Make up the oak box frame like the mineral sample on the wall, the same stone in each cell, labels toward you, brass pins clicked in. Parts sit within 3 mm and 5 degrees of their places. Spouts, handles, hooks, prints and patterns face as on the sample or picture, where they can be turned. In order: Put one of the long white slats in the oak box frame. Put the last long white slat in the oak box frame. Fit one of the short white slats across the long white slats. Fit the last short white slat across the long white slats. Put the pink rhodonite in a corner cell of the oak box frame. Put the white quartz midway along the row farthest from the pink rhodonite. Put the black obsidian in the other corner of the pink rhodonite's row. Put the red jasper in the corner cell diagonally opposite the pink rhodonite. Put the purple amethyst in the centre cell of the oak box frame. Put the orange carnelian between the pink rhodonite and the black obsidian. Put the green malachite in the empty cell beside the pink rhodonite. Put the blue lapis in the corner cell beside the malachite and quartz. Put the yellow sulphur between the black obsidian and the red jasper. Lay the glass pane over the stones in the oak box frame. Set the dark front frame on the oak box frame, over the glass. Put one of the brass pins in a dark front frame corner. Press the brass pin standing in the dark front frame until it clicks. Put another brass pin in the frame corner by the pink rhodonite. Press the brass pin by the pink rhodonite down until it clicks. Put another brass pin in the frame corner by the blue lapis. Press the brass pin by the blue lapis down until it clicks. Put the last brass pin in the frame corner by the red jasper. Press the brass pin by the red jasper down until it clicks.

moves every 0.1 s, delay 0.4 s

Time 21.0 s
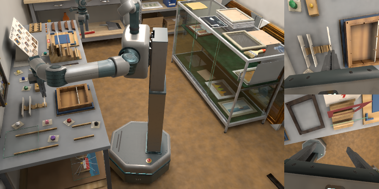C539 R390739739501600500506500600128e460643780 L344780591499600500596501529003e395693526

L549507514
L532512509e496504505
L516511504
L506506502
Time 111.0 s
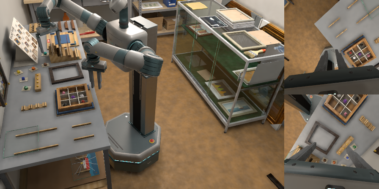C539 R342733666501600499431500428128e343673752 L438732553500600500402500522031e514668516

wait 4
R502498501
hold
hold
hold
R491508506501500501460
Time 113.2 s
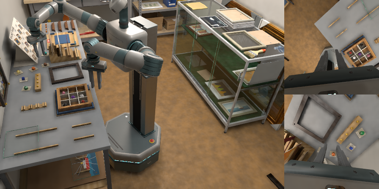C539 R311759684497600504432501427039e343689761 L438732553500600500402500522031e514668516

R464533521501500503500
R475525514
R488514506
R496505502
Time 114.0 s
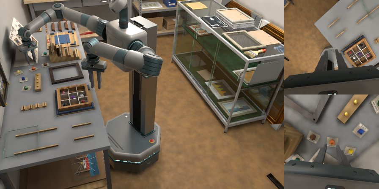C539 R284784700493600507432501427039e340699761 L437732553500600500402500522031e514668516

hold
R501498499
hold
R501498499
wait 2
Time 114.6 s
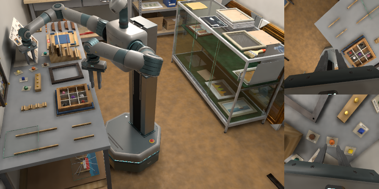C539 R284785700492599507432500427039e340699761 L437732553500600500402500522031e514668516

R502508500
R503518499500499500500
R503527499
R502529499
R502526500e496504493
R501520500e496503493
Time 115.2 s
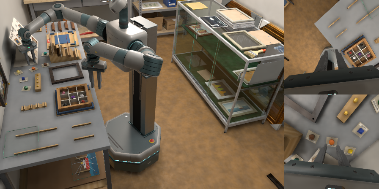C539 R283785699492599507432500427039e340700760 L437732553500600500402500522031e514668516

R501512500
hold
hold
hold
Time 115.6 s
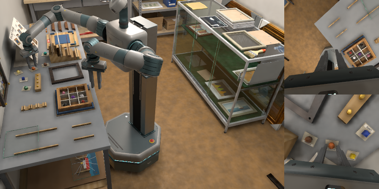C539 R284795699493599507432500426039e339702759 L437732553500600500402500522031e514668516

R502498500500500501462
hold
hold
hold
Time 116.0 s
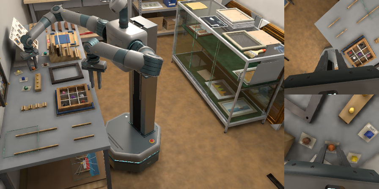C539 R284799699493599507432500426039e338703758 L437732553500600500402500522031e514668516

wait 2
R501485500
R501471500
R504454497500502500500
R509448492500505499500
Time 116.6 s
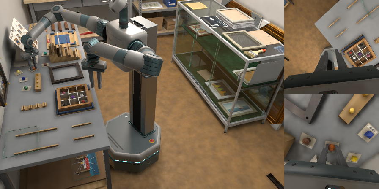C539 R284798699492599507432500426026e339703758 L437732553500600500402500522031e514668516

R521459478501514499500e497483490
R533477464501522499500e491483478
R540492454501527500500
R543497451500529500500
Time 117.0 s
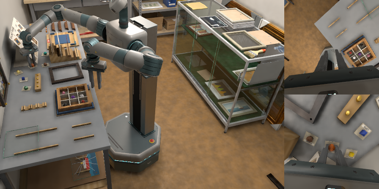C539 R284788698492599507431499427026e340701760 L437732553500600500402500522031e514668516

R544498450499530500500
R545499451499530499500e487490463
R545499452499530499500e487489458
R545499451500530499500e488489457
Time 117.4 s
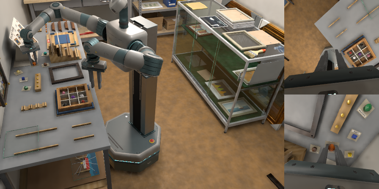C539 R295780686494599510415500448026e338696755 L437732553500600500402500522031e514668516

R544499451500530500500e489491455
R544499450500530500500e490492453
R544499451499531500500e492493452
R544499451499531500500e494493451
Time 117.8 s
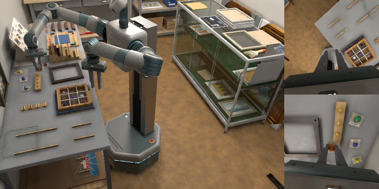C539 R311780668498599511402500482026e333692743 L437732553500600500402500522031e514668516

R544499451499530499500e496493450
R544499451499530499500e498494448
R544499450499530499500e500494448
R544499451500530500500
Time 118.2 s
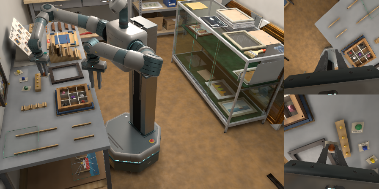C539 R326780650501599511402499519026e330689727 L437732553500600500402500522031e514668516

R544499450500530500500
R544499450499530500500
R543499450499530500500e509495448
R543499451499530500500e512494448
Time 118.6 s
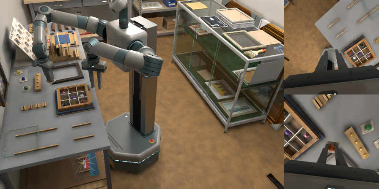C539 R342780633506599509416500554026e329686709 L438732553500600500402500522031e514668516

R543500452499530500500e515493448
R540502455499528500500
R529510467499521499500
R516516482499512499500
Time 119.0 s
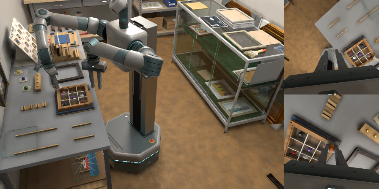C539 R357780614508599507441499581026e331684690 L438732553500600500402500522031e514668516

R506515494
hold
hold
hold
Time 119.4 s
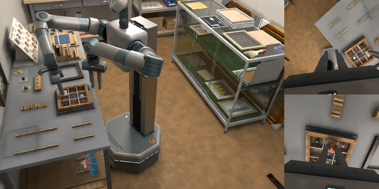C539 R370782599510599504468499595026e337682672 L438732553499600500402500522031e514668516

hold
hold
hold
R499500503
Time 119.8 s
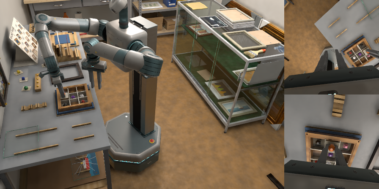C539 R370785599510599503470500595026e337685670 L438732553500600500402500522031e514668516

hold
hold
hold
hold
R500500502
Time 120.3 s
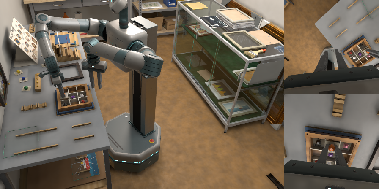C539 R370785599510599503470500595026e337685670 L438732553499600500402500522031e514668516

R500502502
R501504503
R501506502
R501506502
R500506502
R500506502
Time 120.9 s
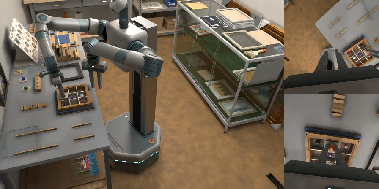C539 R370786599510599503470500595026e336685671 L438732553500600500402500522031e514668516

R500506502
R500506501
R500506501
R500506501
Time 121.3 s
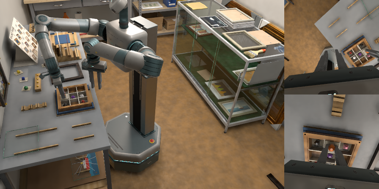C539 R370788599510599503470500595026e336687670 L438732553500600500402500522031e514668516

R501506501
R501506501
R500506501
R500506501
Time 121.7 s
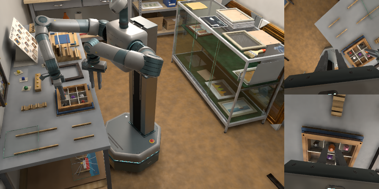C539 R370791599510599503470500595026e336688670 L438732553500600500402500522031e514668516

R500506501e501502496
R500506502e501503496
R500505502
hold
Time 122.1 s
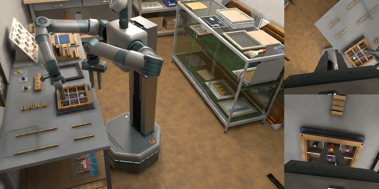C539 R370793599510599503470500595026e336690669 L438732553500600500402500522031e514668516

R500499501
hold
hold
hold
